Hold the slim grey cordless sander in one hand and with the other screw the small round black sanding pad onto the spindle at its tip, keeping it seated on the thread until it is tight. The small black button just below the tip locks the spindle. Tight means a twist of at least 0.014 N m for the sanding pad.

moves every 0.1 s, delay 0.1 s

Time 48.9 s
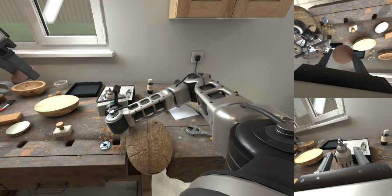C532 R459572376465511593594501535064e545545343 L419530332511588546405495532061e416499237

hold
hold
hold
hold
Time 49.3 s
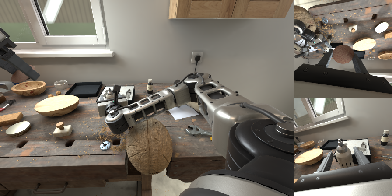C532 R459572376465511593594501535064e545545343 L419530332511588546405495532061e416499237

hold
hold
hold
hold
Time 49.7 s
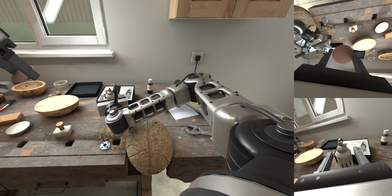C532 R459572376465511593594501535064e545545343 L419530332511588546405495532061e416499237

hold
hold
hold
hold
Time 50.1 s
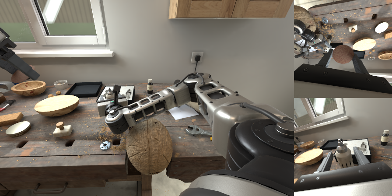C532 R459572376465511593594501535064e545545343 L419530332511588546405495532061e416499237

hold
hold
hold
hold
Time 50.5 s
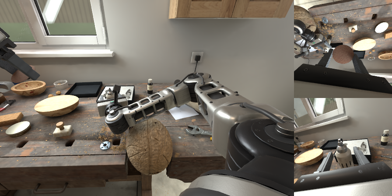C532 R459572376465511593594501535064e545545343 L419530332511588546405495532061e416499237

hold
hold
hold
hold
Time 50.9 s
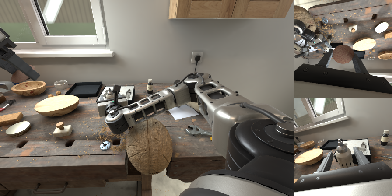C532 R459572376465511593594501535064e545545343 L419530332511588546405495532061e416499237

hold
hold
hold
hold
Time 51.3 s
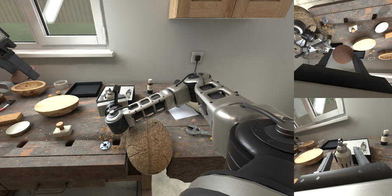C532 R459572376465511593594501535064e545545343 L419530332511588546405495532061e416499237

hold
hold
hold
hold
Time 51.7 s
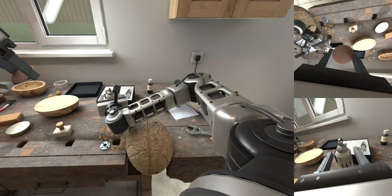C532 R459572376465511593594501535064e545545343 L419530332511588546405495532061e416499237

hold
hold
hold
hold
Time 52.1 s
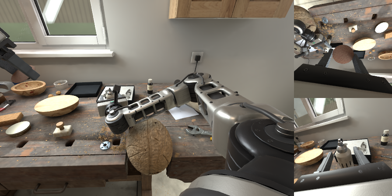C532 R459572376465511593594501535064e545545343 L419530332511588546405495532061e416499237

hold
hold
hold
hold
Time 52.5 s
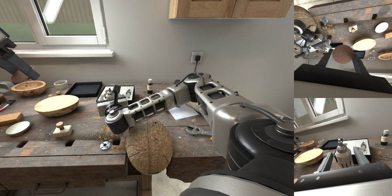C532 R459572376465511593594501535064e545545343 L419530332511588546405495532061e416499237

hold
hold
hold
hold
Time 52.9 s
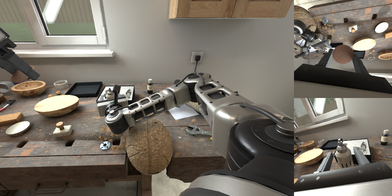C532 R459572376465511593594501535064e545545343 L419530332511588546405495532061e416499237

hold
hold
hold
hold
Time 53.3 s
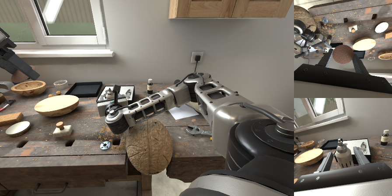C532 R459572376465511593594501535064e545545343 L419530332511588546405495532061e416499237

hold
hold
hold
hold
hold
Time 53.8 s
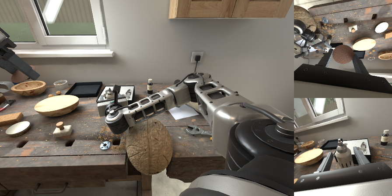C532 R459572376465511593594501535064e545545343 L419530332511588546405495532061e416499237

hold
hold
hold
hold
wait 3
